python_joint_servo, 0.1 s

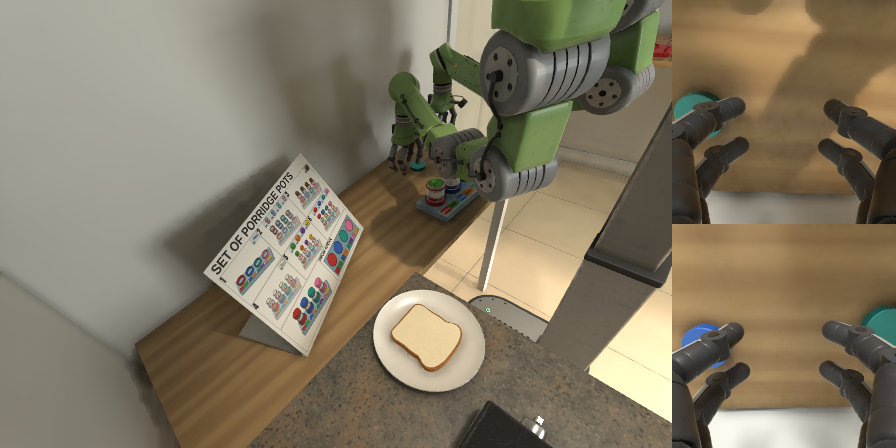R joints 9 -14 72 50 127 139 28, 497 -260 83, -2 1 -100, -1 100 1, 60, tips 19 -38 147, 18 37 146, -18 38 146, -18 -38 146. L joints -30 1 57 48 128 137 70, 485 -37 75, -1 1 -100, -3 100 1, 60, tips 19 38 146, 18 -38 146, -18 -37 146, -18 38 146. Torso joints 764. Base. Camera -73 696 673, 61 -43 -67, -69 -71 -17
right.servo_j([0.151, -0.242, 1.254, 0.864, 2.217, 2.424, 0.487])
right.gripper.move(0.060)
right.move_thumb(0.019, -0.038, 0.147)
right.move_index(0.018, 0.037, 0.146)
right.move_middle(-0.018, 0.038, 0.146)
right.move_ring(-0.018, -0.038, 0.146)
left.servo_j([-0.530, 0.024, 0.993, 0.846, 2.232, 2.392, 1.221])
left.gripper.move(0.060)
left.move_thumb(0.019, 0.038, 0.146)
left.move_index(0.018, -0.038, 0.146)
left.move_middle(-0.018, -0.037, 0.146)
left.move_ring(-0.018, 0.038, 0.146)
torso.move(0.764)
base.move(0.000, 0.000, 0.000)

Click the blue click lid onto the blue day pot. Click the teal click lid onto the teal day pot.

right.servo_j([0.251, -0.103, 1.106, 0.819, 2.305, 2.296, 0.477])
left.servo_j([-0.606, 0.223, 0.800, 0.786, 2.316, 2.274, 1.366])
left.move_index(0.018, -0.038, 0.147)
